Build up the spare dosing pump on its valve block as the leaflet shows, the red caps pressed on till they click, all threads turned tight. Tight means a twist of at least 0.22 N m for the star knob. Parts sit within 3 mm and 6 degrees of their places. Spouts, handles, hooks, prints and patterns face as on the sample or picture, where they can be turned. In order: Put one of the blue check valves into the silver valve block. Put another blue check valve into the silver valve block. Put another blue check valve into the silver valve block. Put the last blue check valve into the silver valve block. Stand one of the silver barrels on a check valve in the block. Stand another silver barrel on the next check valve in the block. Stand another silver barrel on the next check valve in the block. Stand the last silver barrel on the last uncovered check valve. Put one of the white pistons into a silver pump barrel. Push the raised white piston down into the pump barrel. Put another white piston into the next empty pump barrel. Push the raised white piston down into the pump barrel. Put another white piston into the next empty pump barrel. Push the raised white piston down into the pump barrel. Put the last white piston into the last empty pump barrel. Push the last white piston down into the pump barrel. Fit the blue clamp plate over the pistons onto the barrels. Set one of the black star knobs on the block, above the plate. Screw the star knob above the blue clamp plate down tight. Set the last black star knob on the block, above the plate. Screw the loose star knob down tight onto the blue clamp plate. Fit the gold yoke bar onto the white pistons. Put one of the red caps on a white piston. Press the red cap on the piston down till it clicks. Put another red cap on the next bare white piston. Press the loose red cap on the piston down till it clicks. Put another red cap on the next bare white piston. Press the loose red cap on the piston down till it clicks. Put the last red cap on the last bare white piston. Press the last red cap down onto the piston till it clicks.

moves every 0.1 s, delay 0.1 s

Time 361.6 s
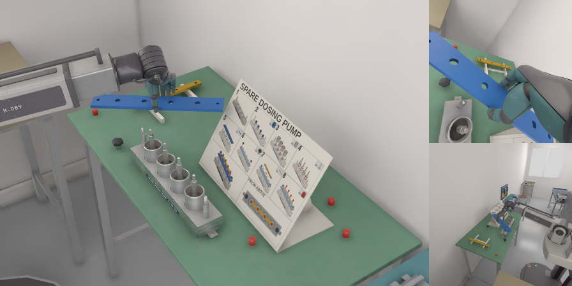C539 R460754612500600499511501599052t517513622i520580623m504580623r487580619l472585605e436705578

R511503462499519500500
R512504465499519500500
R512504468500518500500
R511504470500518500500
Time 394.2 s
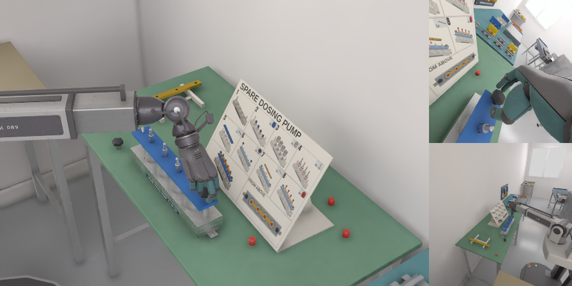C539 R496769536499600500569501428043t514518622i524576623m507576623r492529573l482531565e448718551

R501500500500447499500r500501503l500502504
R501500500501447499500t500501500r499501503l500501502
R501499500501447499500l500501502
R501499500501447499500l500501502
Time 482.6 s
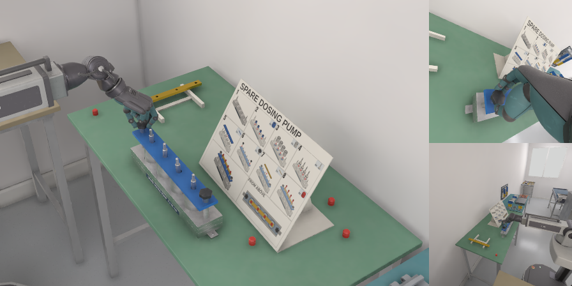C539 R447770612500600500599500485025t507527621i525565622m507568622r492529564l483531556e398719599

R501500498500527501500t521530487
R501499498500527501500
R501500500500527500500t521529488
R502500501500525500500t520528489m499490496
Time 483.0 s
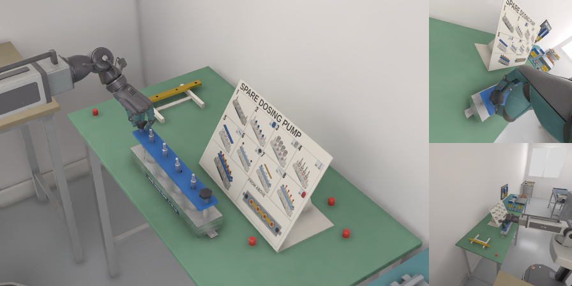C539 R446770611500600501588500453023t507527621i525566623m506565622r492529564l483531556e400719605

R502500502500516501500t520526490i496486496
Rt521525491m499492497
Rt521523492i496487497
Rt520522492i496488497m500493497
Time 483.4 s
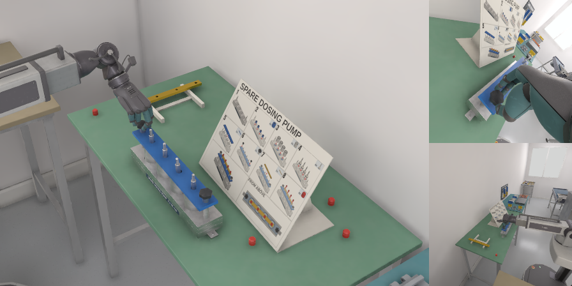C539 R446770611501600501576500435022t505528621i525566623m505565622r492529564l483531556e403719610

Rt515517495i497491498m500495498
R502500502500494501500t506506499i499497499m500498499r500500499
R502500501500487501500t500499500i501500500m499500500r500500501
R502500501500490500500i501500500m500501500r499500500
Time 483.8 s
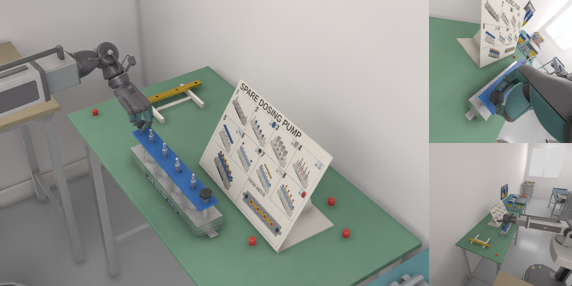C539 R446770611501600500580500440024t505527621i525567623m505566622r492529564l483531556e402719608

Ri500501500r500500499
Rt501500500m501501500r500500499
R501499501t501498500i500503500m500503500
R501496501t505492500i500507500m501508500r500500503l500499503
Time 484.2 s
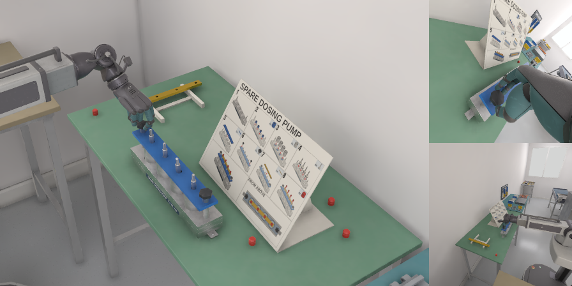C539 R447770611501600500583499445028t504525621i525568623m505567622r492529565l483531556e401719608

R501493500t509489500i499511500m501514500r499501507l499500505
R501489499t508491501i499510500m501513501r499501505l499501510
R501487499i499506500m500506501l499501506
R501490499t502499501i499502500m500500501r500501503
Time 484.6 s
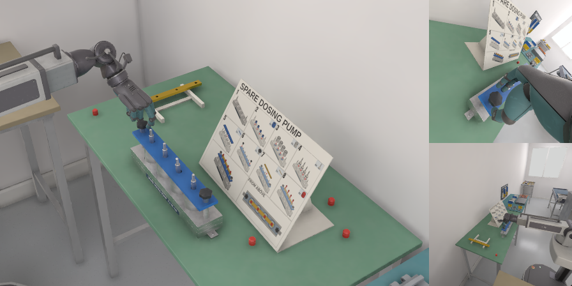C539 R447766611501600500583500445050t513515622i524579623m506581622r492530571l482531563e401715608

R501493500t501500500r500501503l500501502
Rt501501500r500501503l500501502
Rr500501503l500501502
R501500499r500501504l500500505
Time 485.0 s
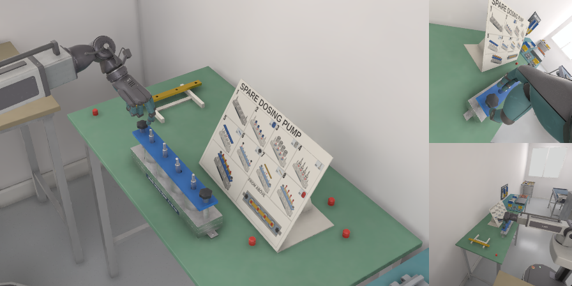C539 R447763611501600500583500445050t514515622i524580623m506580623r492531575l482532566e401713608

hold
B501500500
B509500500
B522501500
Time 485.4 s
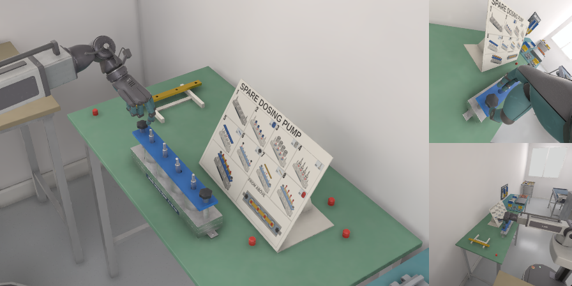C539 R447763611501600501583500445050t514515622i524580623m506580623r492532578l482532570e403713609

B533502500
B534502500
B525501500
B511500500
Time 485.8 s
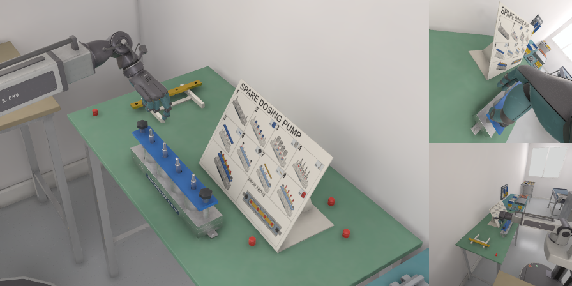C539 R460764620500600500583500445050t514515622i524580623m506580623r492532578l482532570e414713616

hold
hold
hold
hold
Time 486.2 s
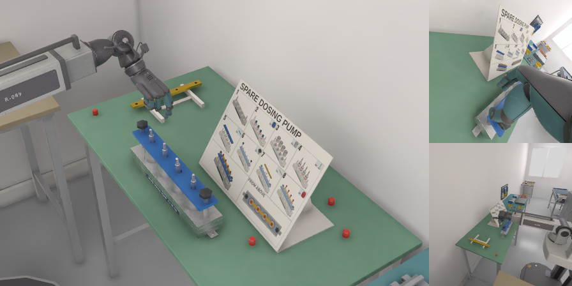C539 R459763619501600500583500445050t514515622i524580623m506580623r492532578l482532570e414713616

R502501502500497500500
R501501505500494500500
R500502508500491500500
R500504511500488500500
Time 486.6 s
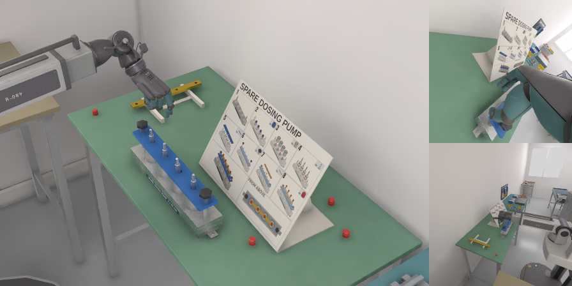C539 R459763621501600500587500452050t514515622i524580623m506580623r492532578l482532570e413714616

R501505514500485500500
R501505516500483500500
R501504517500482500500
R500504517501481500500
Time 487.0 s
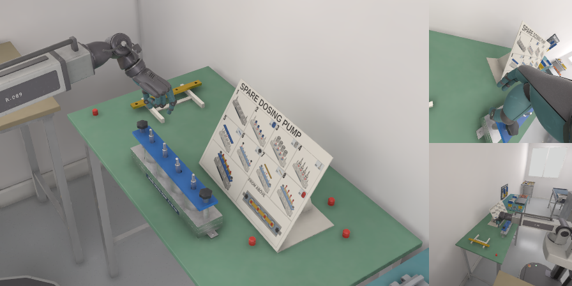C539 R459766628500600500597500474050t514515622i524580623m506580623r492532578l482532570e412715616

R500505517501481500500
R501505517501481500500
R501505517500481500500
R501505517500481500500
